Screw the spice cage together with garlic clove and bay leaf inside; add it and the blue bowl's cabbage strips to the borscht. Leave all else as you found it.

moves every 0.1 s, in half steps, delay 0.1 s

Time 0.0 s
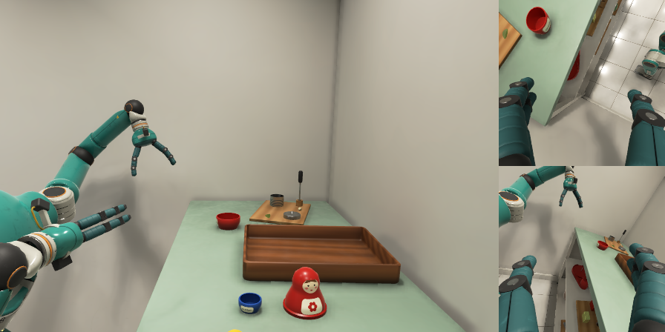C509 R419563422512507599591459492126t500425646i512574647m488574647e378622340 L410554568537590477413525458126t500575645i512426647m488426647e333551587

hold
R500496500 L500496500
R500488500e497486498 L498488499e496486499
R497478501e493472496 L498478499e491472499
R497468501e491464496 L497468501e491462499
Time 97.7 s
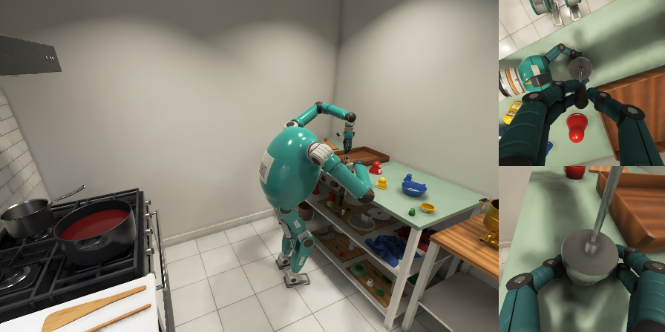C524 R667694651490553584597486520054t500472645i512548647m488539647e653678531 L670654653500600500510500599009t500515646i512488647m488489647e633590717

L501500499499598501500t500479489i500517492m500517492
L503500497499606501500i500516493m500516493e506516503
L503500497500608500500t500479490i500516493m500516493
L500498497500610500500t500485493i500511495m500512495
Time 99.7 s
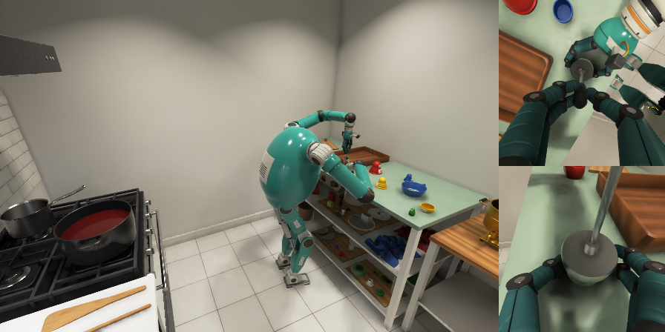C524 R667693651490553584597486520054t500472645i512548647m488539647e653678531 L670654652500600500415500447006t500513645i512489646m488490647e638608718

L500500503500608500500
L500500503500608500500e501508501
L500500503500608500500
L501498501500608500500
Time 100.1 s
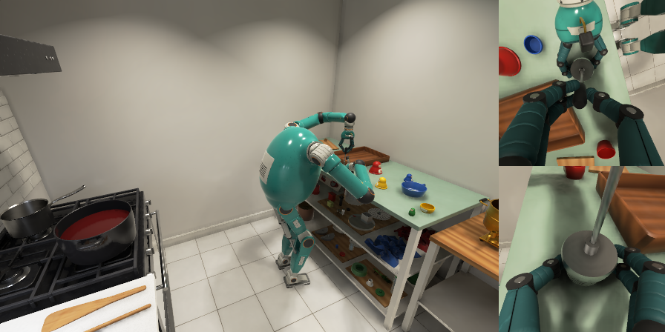C524 R667694651490553584597486520054t500472645i512548647m488539647e653678531 L670655653500600500403500525006t500513645i512489646m488490647e638610719

L501498501500602500500
L500500500500564500500
L500500500500522500500
hold
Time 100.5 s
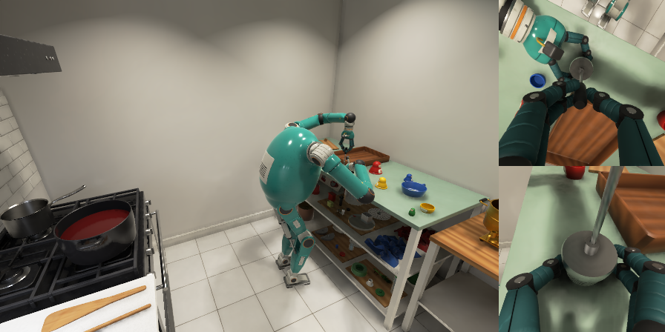C524 R667694651490553584597486520054t500472645i512548647m488539647e653678531 L670655653500600500433500574006t500513645i512489646m488490647e639612719

hold
Lt500492496i500507497m500507497
L500498500500496500500t500497499i500502499m500502499
L500498500500486500500t500501500i500499500m500499500
L500498500500474500500t500502500i500498500m500498500
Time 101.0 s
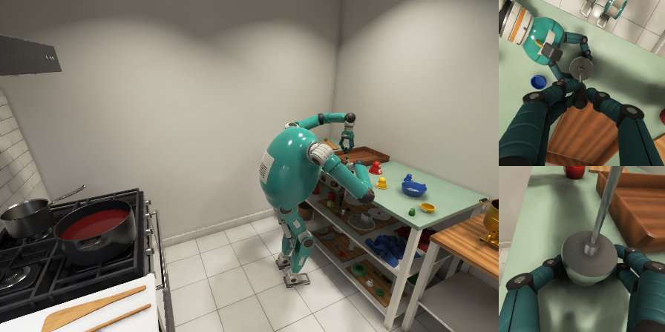C524 R667694651490553584597486520054t500472645i512548647m488539647e653678531 L670655653500600500432500573008t500513645i512488647m488489647e639612718

L499500499500454500500t500503500i500497500m500497500e497488500
L499500499500434500500t500504500i500496500m500496500
L499500499500414500500t500507500i500492500m500492500
L499502499500400500500t500505500
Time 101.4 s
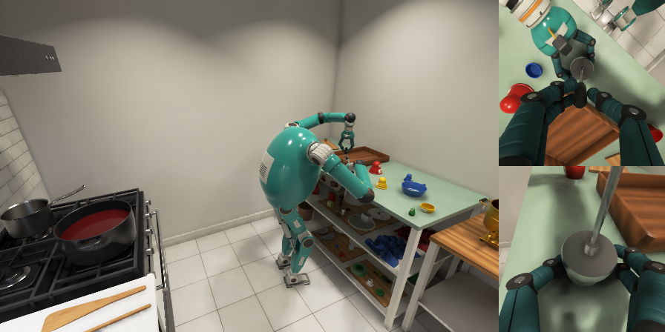C524 R667694651490553584597486520054t500472645i512548647m488539647e653677531 L670654653500600500412500548013t500516645i512486647m488486647e638610718

L500498497500394500500
L500498497500394500500t500501500
L500500497500394500500e497482500
L501500499500394500500
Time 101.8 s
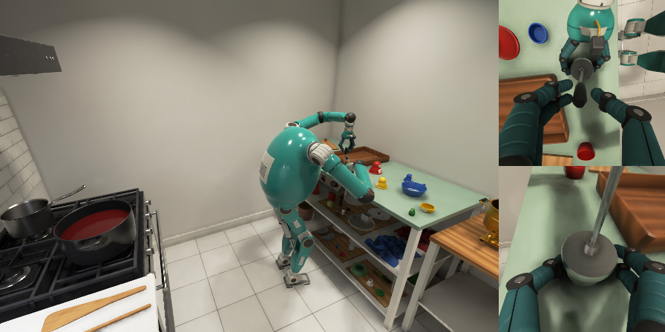C524 R667694651490553584597486520054t500472645i512548647m488539647e653678531 L670654652500600500404500473025t500521645i512479647m488479647e638609718

L501500499500394500500
L501500499500392500500
L501500499500392500500
L503500500500394500500
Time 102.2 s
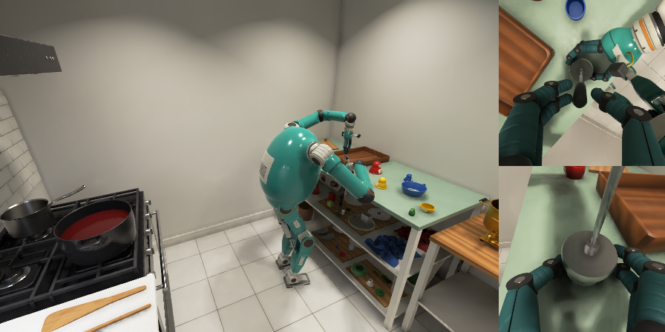C524 R667694651490553584597486520054t500472645i512548647m488539647e653678531 L670654652500600500462500407025t500522645i512479647m488479647e638605718

L503500500500394500500e496480498
L503500500500394500500
L501498501500394500500
L501500501500394500500
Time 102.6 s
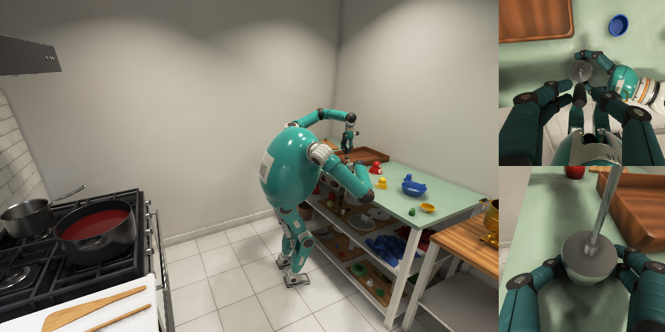C524 R667694651490553584597486520054t500472645i512548647m488539647e653678531 L671654652500600500531500405025t500522645i512479647m488479647e637602718

L501500501500394500500
L501500501500394500500
L501500501500392500500e494480497
L500500503501394501500
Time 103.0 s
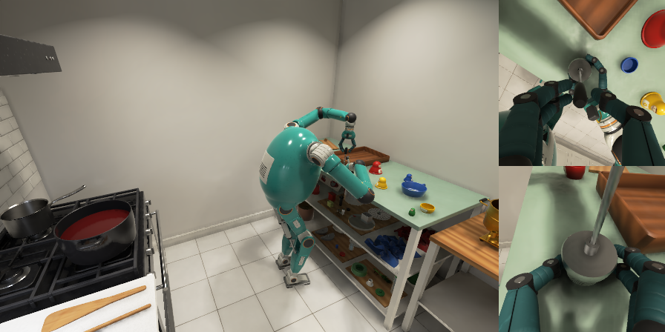C524 R667694651490553584597486520054t500472645i512548647m488539647e653678531 L671654652500600500590500456025t500522645i512479647m488479647e636600718

L500498503501394501500
L500500503500392500500
L499500501501394499500
L497500503501394499500
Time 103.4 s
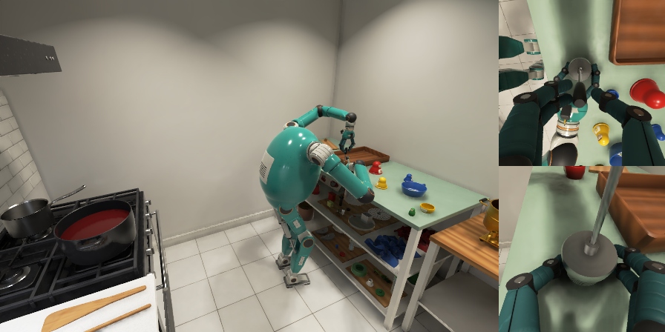C524 R667694651490553584597486520054t500472645i512548647m488539647e653678531 L671654653500600500594500535025t500522645i512479647m488479647e635596718

L499500501500394500500e492478500
L499500501500394500500
L499498501500394500500
L497498500500400500500
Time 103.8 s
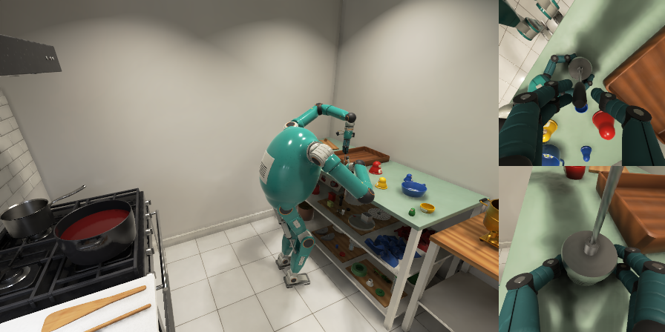C524 R667694651490553584597486520054t500472645i512548647m488539647e653678531 L670654653500600500541500591025t500522645i512479647m488479647e634592717

L497500500500438500500
L500500500500478500500
hold
hold
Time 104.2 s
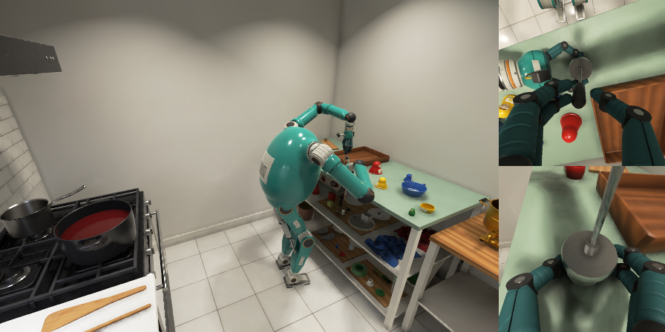C524 R667694651490553584597486520054t500472645i512548647m488539647e653678531 L670654653500600500494500600025t500522645i512479647m488479647e633590717

Lt500496500i500504500m500505500
L500500500500502500500i500505500m500506500
L500500500500504500500t500496500i500505500
L500500500500506500500t500496500i500505500m500506500
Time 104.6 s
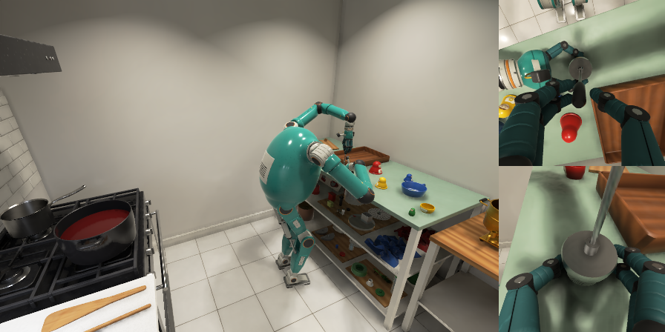C524 R667694651490553584597486520054t500472645i512548647m488539647e653678531 L670654653500600500495500600018t500518645i512482647m488483647e633590717

L500500500500512500500t500496500i500505500m500506500
L500500500500518500500t500496500i500505500m500506500
L501500499500532500500t500496500i500505500m500506499
L501500499500552500500t500501500i500505500m500501499
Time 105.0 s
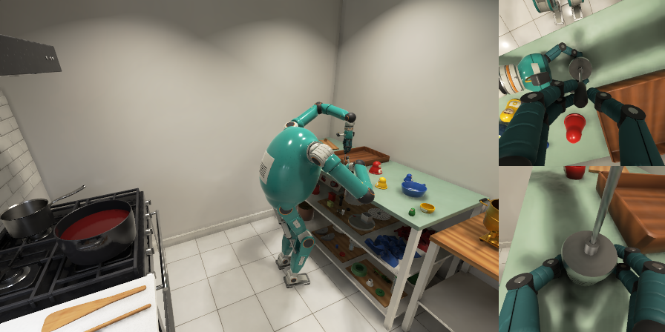C524 R667694651490553584597486520054t500472645i512548647m488539647e653678531 L670654653500600500506500600010t500515646i512487647m488488647e633591717

L501500499500578500500t500495498i500504498m500505498e501508504
L501500499500598500500t500484493i500512495m500512495
L501500499500606500500t500474486i500519490m500518491
L501502499500606500500t500474485i500520490m500518491
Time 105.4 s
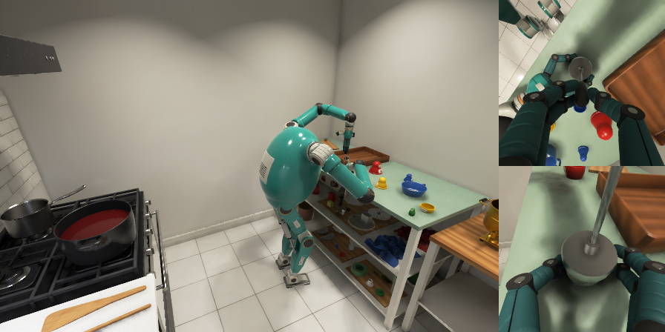C524 R667694651490553584597486520054t500472645i512548647m488539647e653678531 L671654653500600500555500583007t500514645i512489647m488491646e634592717

L501500499500608500500t500475486i500521490m500519491
L500498497500608500500i500521490e504514502
L500498497500610500500m500517492
L500500497500610500500i500522489m500514493
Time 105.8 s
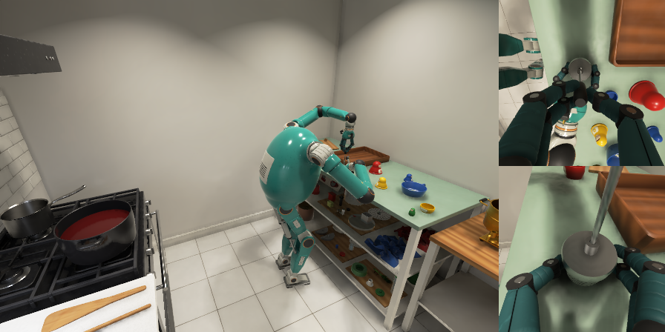C524 R667693651490553584597486520054t500472645i512548647m488539647e653678531 L671654652500600500598500518003t500512644i512489646m488495645e635597718

L500500497500608500500
L499498499500608500500e503510500
L497498497500610500500
L497498497500608500500
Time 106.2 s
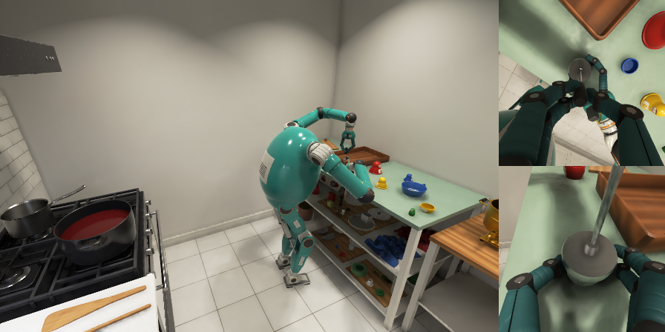C524 R667693651490553584597486520054t500472645i512548647m488539647e653677531 L671654652500600500580500440002t500512644i512489646m488495645e636600718

L499500499500608500500
L499498499499610499500
L497498500500608500500e501508501
L497498500500608500500m500513494
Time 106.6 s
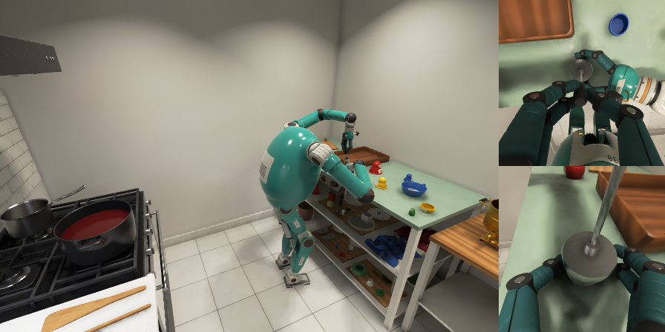C524 R667693651490553584597486520054t500472645i512548647m488539647e653677531 L670655652500600500500500400002t500512644i512489646m488495645e637604718

L499498501500608500500
L499498501500604500500
L499498501500578500500
L500500500500466500500i500523488m500512495
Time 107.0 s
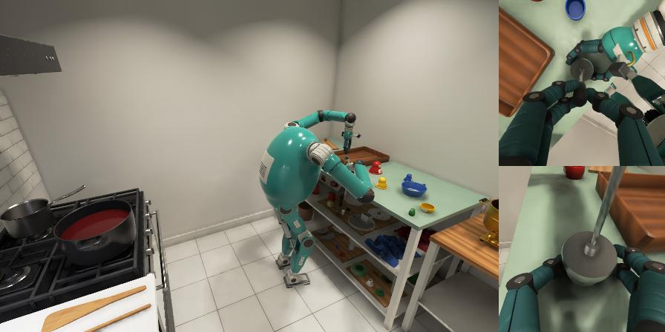C524 R667693651490553584597486520054t500472645i512548647m488539647e653677531 L670655652500600500436500423002t500512644i512488646m488496645e638606718

R500500500
hold
hold
hold
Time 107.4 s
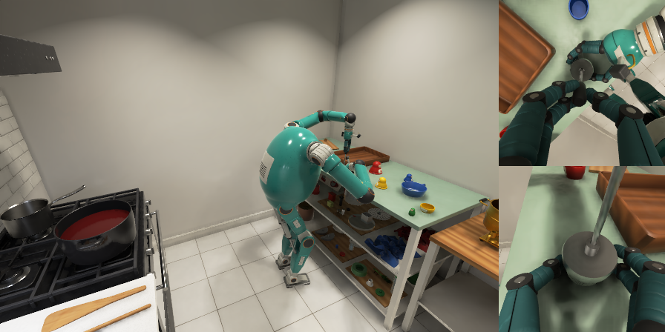C524 R667694651490553584597486520054t500472645i512548647m488539647e653677531 L670655652500600500448501414002t500511644i512489646m488495646e638606718

L500500500500498500500t500486494i500514494m500507497
L500500500500494500500t500499500i500501500m500501500
L500500500500486500500t500501500i500499500m500499500
L500500500500474500500t500502500i500497500m500498500
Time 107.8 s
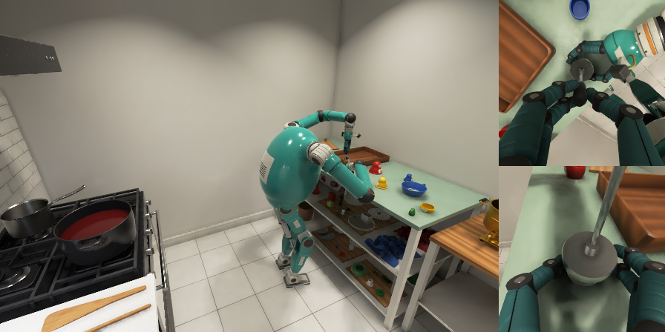C524 R667694651490553584597486520054t500472645i512548647m488539647e653677531 L670655652500600500451501413004t500512645i512488647m488494646e638606718

L501500499500452500500t500503499i500496499m500497499
L501500499500434500500t500507499i500493499m500489500
L503500500500422500500t500510500i500492499m500485500e496484501
L503500500500416500500t500508501i500495500m500488501
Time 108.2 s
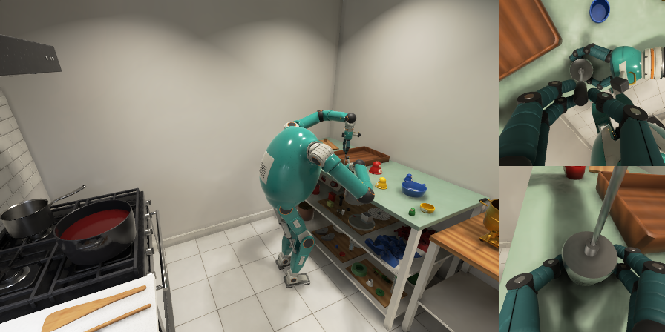C524 R667694651490553584597486520054t500472645i512548647m488539647e653677531 L670655652500600500488500401015t500518644i512482646m488488646e638605718

L501500501500412500500t500502501m500494501
L503500500500412500500
L501500501501412499500
L500500500501418499500
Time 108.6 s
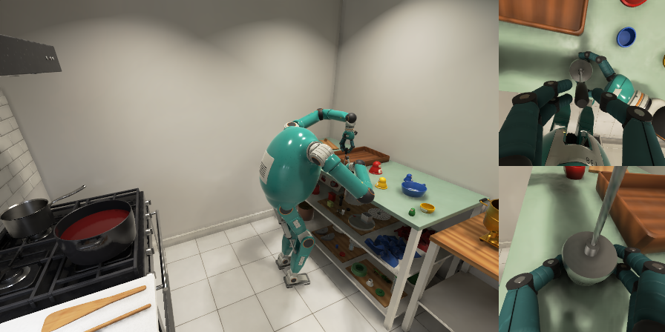C524 R667694651490553584597486520054t500472645i512548647m488539647e653677531 L671655652500600500552500414026t500522645i512479646m488479647e637603718

L500500500500450500500
L500500500500482500500
hold
hold
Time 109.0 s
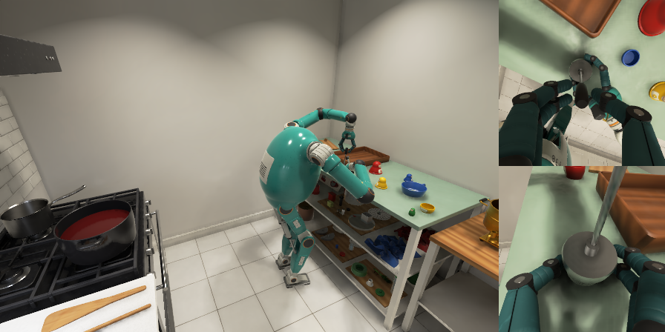C524 R667694651490553584597486520054t500472645i512548647m488539647e653677531 L671655652500600501575500434026t500522645i512479646m488479647e637601717

L500500497500502500500t500496500i500503500m500504500
L499500496500504500500i500504500m500505500
L499500496t500495500i500504500m500505500
L499500499500504500500t500496500i500504500m500505500
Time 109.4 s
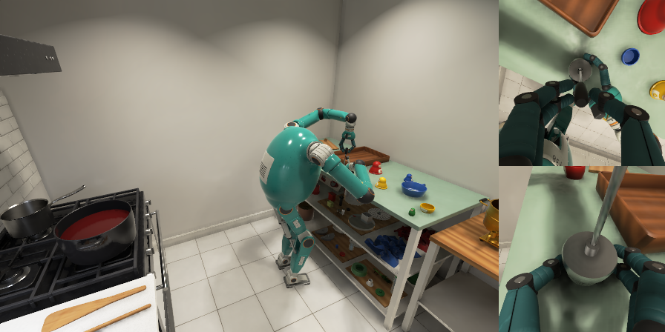C524 R667694651490553584597486520054t500472645i512548647m488539647e653677531 L671655651500600501574500433019t500519645i512481646m488483647e637601717

Lt500496500i500504500m500505500
L500500500500504500500t500496500i500504500m500505500
L500500500500510500500t500496500i500504500m500505500
L500500500500518500500t500498500i500504500m500505500
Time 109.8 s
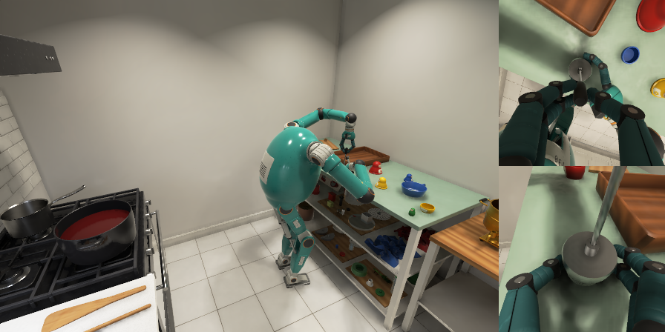C524 R667694651490553584597486520054t500472645i512548647m488539647e653677531 L671655651500600501572500431011t500514645i512485646m488488647e637601717

L499500499500534500500t500501500i500499500m500505500
L499500499500546500500t500495498i500504499m500504498
L500500500500552500500t500484493i500511495m500510495e500500500
L500500500499552501500t500479490i500516494m500512494
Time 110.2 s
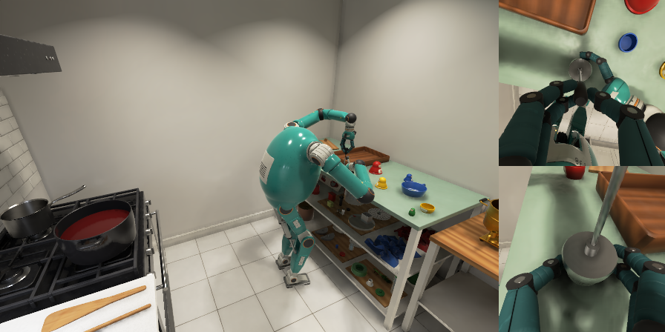C524 R667694651490553584597486520054t500472645i512548647m488539647e653677531 L670655651500600501546500411006t500513645i512486647m488493646e638602717

L499500499499552501500i500516493
L499500499500552500500i500518492m500508496
L497500500500554500500m500507497
L499498501500554500500t500484492i500519492
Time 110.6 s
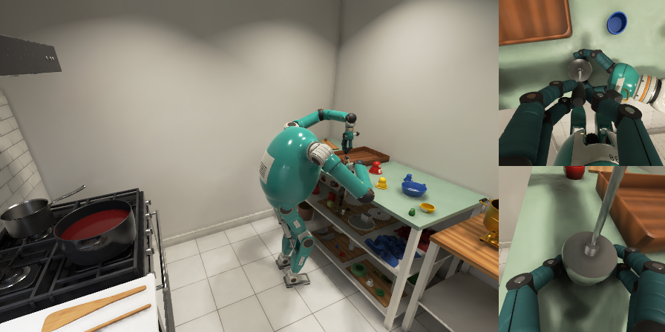C524 R667693651490553584597486520054t500472645i512548647m488539647e653677531 L670655651500600500513500401002t500510644i512485647m488496644e638604717

L500498500500552500500t500482491i500521491m500507497
L499498499500550500500t500479489i500523490m500508496
L499500499500538500500t500477487i500525488m500509496
R500500500500500500500 L500500500500486500500i500527487
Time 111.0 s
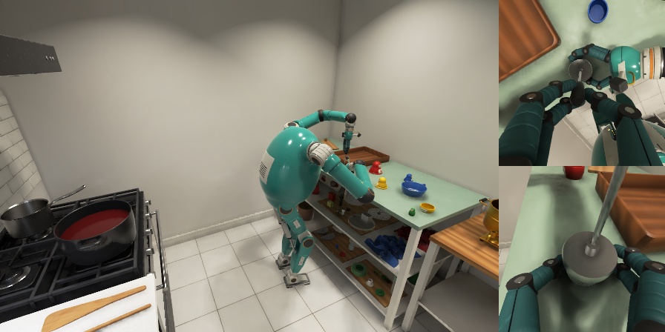C524 R667693651490553584597486520054t500472645i512548647m488539647e653677531 L670655651500600501476501403001t500509644i512484647m488498644e638605717

hold
Lt500477487i500528486m500506497
hold
hold
R500498500t500497500m500483497 L500498500t500486493i500518493m500503499
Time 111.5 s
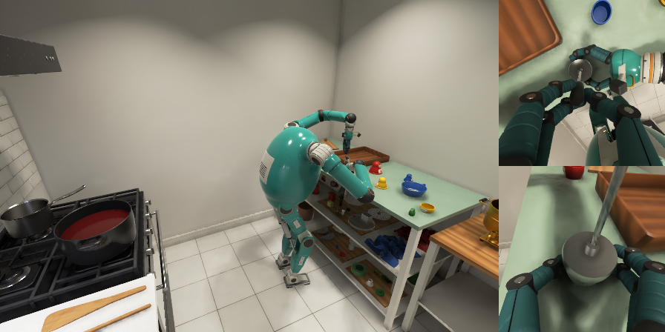C524 R667693651490553584597487519054t500472645i512548647m488539647e653678531 L670655651501600501485501401000t500509644i512484647m488500643e638605717

R500496500t500499500m500497500 L500496500t500498499i500503499m500501500
R500496500i500501500m500502500 Lt500501500i500499500m500499500
R500496500t500501500i500503500m500505500 L500496500t500502500i500498500m500498500
Rt500499500i500505500m500505500 L500498500500504500500t500503500i500497500m500496500
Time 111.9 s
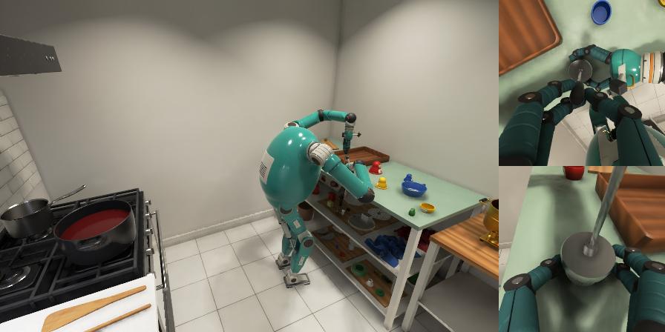C524 R667693651490553584597487520058t500469645i512548647m488540647e653677531 L670654651500600501485501401003t500511644i512482648m488499644e638605717

R499496499t500492500i500507500m500506500 L500500500500508500500t500506500i500495499m500489501
R500494494t500478500i500514500m500513500 L500502500497516497500t500514501i500489499m500480502
R501488489t500472500i500520500m500520500 L497502500495522491500i500489499m500475502
R501476480t500469500i500518500m500523500 L497502503492528483500i500491499m500475502
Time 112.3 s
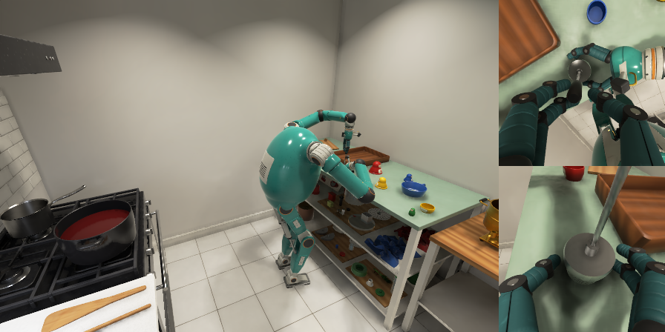C524 R667692650490553584597486520081t500456646i512559647m488550647e653677530 L670654651502600499476500403022t500520645i512475647m488486645e638605718

R504464472t500477500m500520499 L497502503490534474500i500500499m500490501
R510448464t500485500 L494502503485536468500i500505500m500500501
R515434457499504501500t500494500m500506499 L493502504481536464500t500501500m500505500
R532434452496512504500t500495500m500502500 L494500505476534462500m500504500
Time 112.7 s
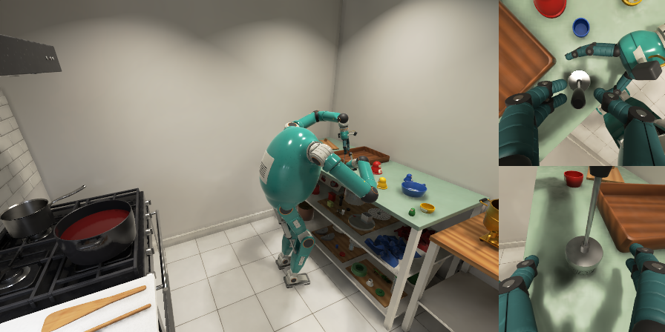C524 R668682644491553584597487519126t500428646i512574647m488573647e654673525 L670655651521597487453499412036t500526646i512472646m488472647e632608726

R552442447491520505500t500498500 L495500507474534462500
R571458441490530507500 L495502507471530464500e416526565
R583472436488538508500 L497504506469524466500
R587484429487544509500 L496502504473516470500
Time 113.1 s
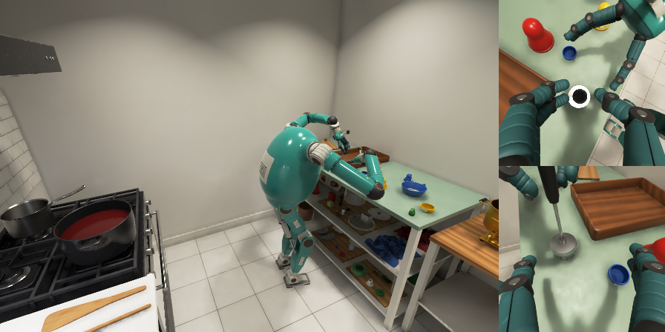C524 R681671631504558581600492501126t500425646i512574647m488574647e657663517 L669655652541583462433499426034t500526646i512475647m488475646e617614740

R588488424487548509500 L497502503476510476500
R585492418488550508500 L500502503482506484500
R585496415493552507500 L500502503489502491500
R588498413494552505500 L500500500493500495500
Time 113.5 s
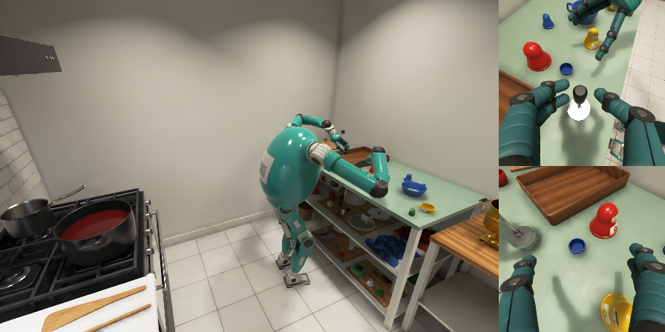C524 R701669614528566570594497466126t500425646i512574647m488574647e655655509 L669655653550569447428500431034t500526646i512475647m488475646e603618747

R588502410496552504500
R587504405497552503500 L500500500
R586508404499552501500
R582510402501552499500
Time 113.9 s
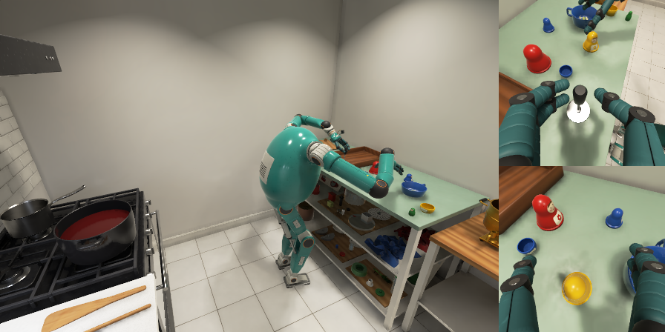C524 R721670593550569553574499432126t500425646i512574647m488574647e652651503 L669655653551567446428500431034t500526646i512475647m488475646e601619748

R579510402502552496500e485498484
R568510409503546494500
R556506422503540494500
R538506444503530497500
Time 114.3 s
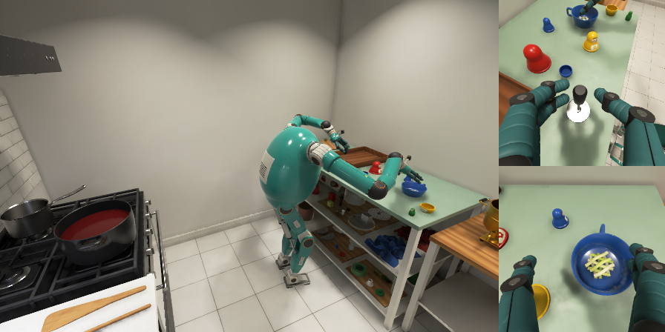C524 R737672572567566534545500411126t500425646i512574647m488574647e648651499 L669655653551567446428499431034t500526646i512475647m488475646e601619748

R524504467503518497500
R512500484
R503500494
hold
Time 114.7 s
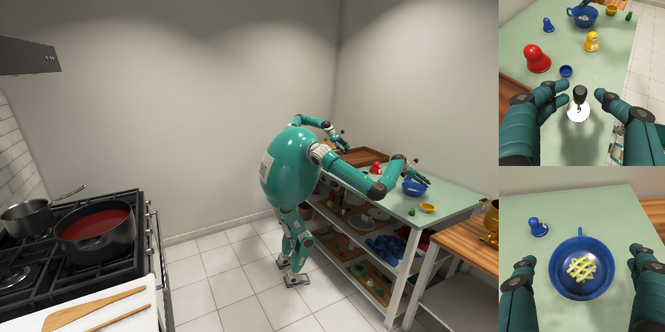C524 R742672565572564527534501406126t500425646i512574647m488574647e647652499 L669655653551567446428499431034t500526646i512475647m488475646e601619748

hold
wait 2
Rt500495497i500505498m500505498
Rt500486491i500514492m500514492
Rt500478484i500523486m500523486
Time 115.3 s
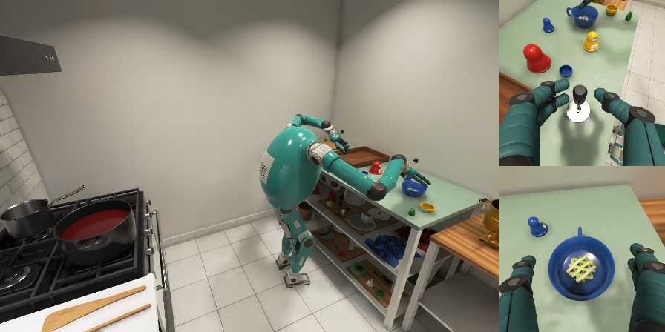C524 R742672565572565527534501406126t500423645i512576646m488576646e647652499 L669655653551567446428499431034t500526646i512475647m488475646e601619748

Rt500478483i500524484m500523484
Rt500485487m500517488
Rt500492493
Ri500503497
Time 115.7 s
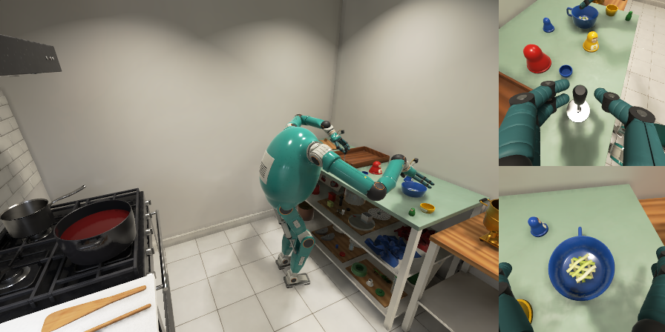C524 R742672565572564527535501406126t500400627i512601630m488600630e647652499 L669655653551567446428499431034t500526646i512475647m488475646e601619748

Rm500501499
Rt500504504i500496503m500495503 Lt500496500i500504500m500504500
R501504501t500512510i500487508m500486508 Lt500495500i500505500m500505500
R503508503t500512510 Lt500495500i500505500
R504514504t500513510i500489507m500488508 Lt500495500i500505500m500505500
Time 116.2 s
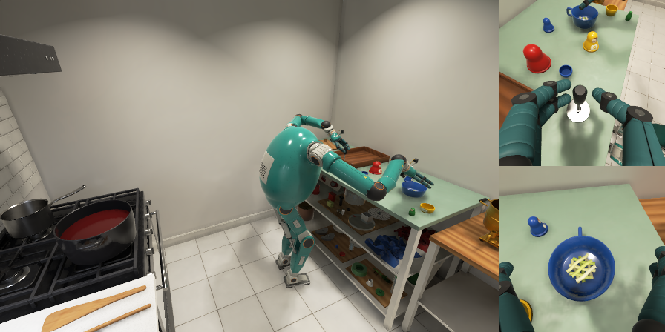C524 R742673566572565527535501406126t500405632i512595634m488594634e647653499 L669655653551567446428499431027t500523646i512478647m488478646e601619748

R503522506499500499500t500506504i500492505m500495503 Lt500495500i500505500m500505500
R504530507t500505503m500496503 Lt500495500i500505500
R505534506i500497502m500499501 Lt500495500i500505500m500505500
R507538502t500508505i500494503m500494503 Lt500495500i500505500m500505500
